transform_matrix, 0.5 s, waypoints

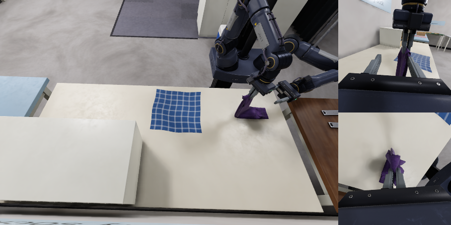R 464 -135 196, -1 -1 -100, -89 -45 1, 6. L 469 -29 200, 37 -93 0, -93 -37 0, 65. Base. Camera 960 -562 824, -52 1 -85, -2 100 2
right matrix: 0.454 -0.891 -0.007 0.464 -0.891 -0.453 -0.006 -0.135 0.002 0.009 -1.000 0.196; gripper: 0.006
left matrix: 0.000 -0.929 0.370 0.469 0.000 -0.370 -0.929 -0.029 1.000 0.000 0.001 0.200; gripper: 0.065
base: 0.000 0.000 0.000

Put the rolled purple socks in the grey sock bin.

right matrix: 0.380 -0.925 -0.002 0.481 -0.925 -0.380 -0.007 -0.059 0.006 0.004 -1.000 0.225; gripper: 0.005
left matrix: 0.000 -0.929 0.370 0.468 0.001 -0.370 -0.929 -0.029 1.000 0.000 0.001 0.200
